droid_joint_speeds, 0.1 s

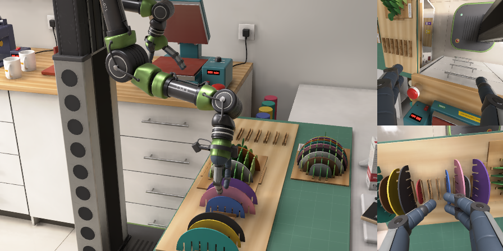R joints 13 6 78 -38 -77 -96, 480 -375 123, 0 4 -100, 0 100 4, 13, tips 0 -16 145, 12 14 147, -12 14 147. L joints 2 -60 143 -1 -105 -2, 110 222 260, 31 0 -95, -95 0 -31, 126, tips 0 75 145, 12 -74 147, -12 -74 147. Torso joints 820. Base. Camera 768 -1591 859, -27 87 -40, 96 29 -2

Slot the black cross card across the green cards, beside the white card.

[0.35, 0.23, -0.34, 0.01, 0.31, -0.20, 0.90, 0.000, 0.000, 0.000, 0.000, 0.000, 0.000, 0.000, 0.000, 0.000, 0.01, 0.00, 0.00, 0.00, 0.00, -0.01, 0.00, 0.000, 0.000, 0.000, 0.000, 0.000, 0.000, 0.000, 0.000, 0.000, 0.000, 0.000, 0.000, 0.00]
